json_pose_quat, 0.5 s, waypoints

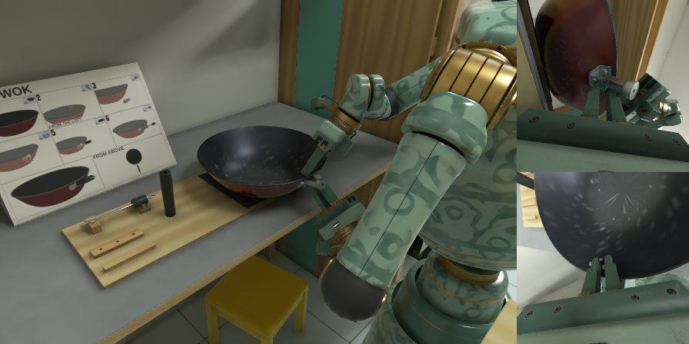R 363 134 99, 36 42 -84, 9 -91 -41, 9. L 343 139 76, 80 -21 56, -58 -3 82, 12. Base. Camera 24 830 537, 49 -71 -50, -82 -57 1
{"right": {"position": [0.363, 0.134, 0.099], "rotation": [0.217, -0.958, -0.003, -0.187], "gripper": 0.009}, "left": {"position": [0.343, 0.139, 0.076], "rotation": [0.648, 0.397, 0.252, 0.599], "gripper": 0.012}, "base": [0.000, 0.000, 0.000]}

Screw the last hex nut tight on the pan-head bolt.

{"right": {"rotation": [0.217, -0.958, -0.004, -0.186], "gripper": 0.006}, "left": {"position": [0.343, 0.139, 0.077], "rotation": [0.706, 0.368, 0.291, 0.531], "gripper": 0.000}}
